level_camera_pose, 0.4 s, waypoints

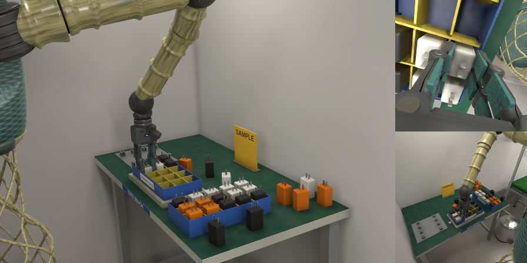R -216 596 1574, -1 100 0, -88 -1 -48, 29. Base. Camera 674, -2 29 96, 100 5 0
R446649643499600500412499452029 B500500500

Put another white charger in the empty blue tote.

R446649643498600500412499452044
